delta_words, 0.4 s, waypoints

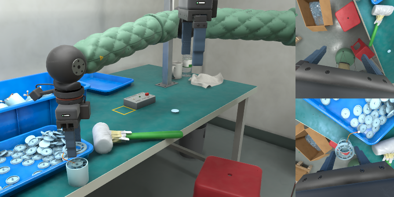R -184 348 611, 0 100 0, -8 0 100, 60. L 96 112 596, 0 100 0, -6 0 100, 110. Camera 1206, 0 34 94, 100 -1 0

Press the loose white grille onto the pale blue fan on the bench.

R right 1 down 20 tipaway 0 close 12 L right 0 tipaway 0
